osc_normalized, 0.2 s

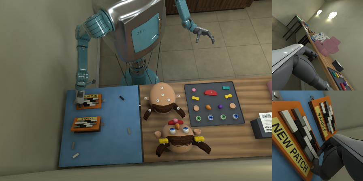R 63 -570 15, -28 -37 -88, 80 -59 -1, 2, tips 17 34 107, 19 57 108, 7 45 65. L 302 410 79, 77 -63 0, -63 -77 2, 96, tips 15 12 123, 21 -106 124, 4 -106 125. Base. Camera 648 -445 1114, -33 20 -92, 63 77 -6

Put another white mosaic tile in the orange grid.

[0.000, 0.000, 0.000, 0.007, -0.006, 0.000, 0.97, -0.001, -0.021, 0.008, -0.004, 0.023, 0.012, 0.000, 0.000, 0.000, 0.000, 0.000, 0.000, 0.000, 0.000, 0.000, -1.00, 0.000, 0.000, 0.000, 0.000, 0.000, 0.000, 0.000, 0.000, 0.000, 0.000, 0.000, 0.000]
